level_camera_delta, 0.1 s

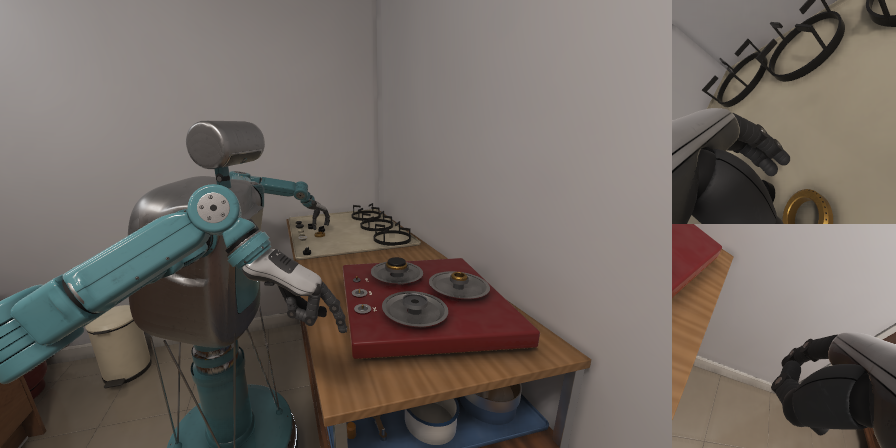R -70 297 421, 0 100 0, 97 0 -23, 0, tips 32 78 95, 29 110 121, 5 40 64. L -100 462 1525, 0 100 0, -66 0 -76, 72, tips 15 -3 125, 21 -90 125, 4 -90 125. Base. Camera 529, -1 29 96, 100 5 0

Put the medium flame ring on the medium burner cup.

R500500500t500500500i500500500m500500500 L489503519500496500499t500500500i500500500m500500500 B500500500
